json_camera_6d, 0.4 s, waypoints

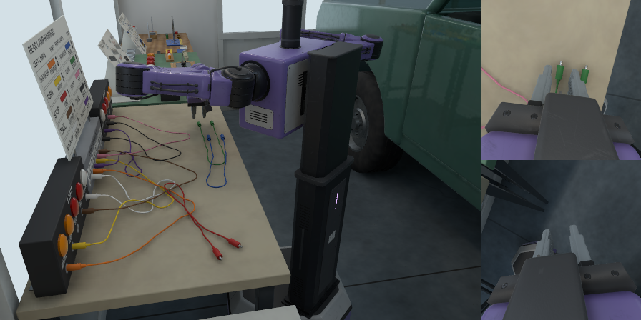R 147 -400 1866, -33 68 66, 64 -35 69, 30. L -164 -182 1587, -12 54 83, 97 -10 21, 30. Base. Camera 626, 0 -89 -46
{"right": {"position": [0.147, -0.400, 1.866], "rotation": [-0.699, -0.642, 0.316, 0.635, -0.354, 0.686], "gripper": 0.030}, "left": {"position": [-0.164, -0.182, 1.587], "rotation": [-0.198, -0.833, 0.517, 0.973, -0.102, 0.207], "gripper": 0.030}, "base": [0.000, 0.000, 0.000]}

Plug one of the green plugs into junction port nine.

{"right": {"position": [0.146, -0.400, 1.866], "rotation": [-0.699, -0.642, 0.316, 0.635, -0.354, 0.686], "gripper": 0.030}, "left": {"position": [-0.164, -0.150, 1.605], "rotation": [-0.191, -0.833, 0.519, 0.975, -0.099, 0.200], "gripper": 0.030}, "base": [0.000, 0.000, 0.000]}
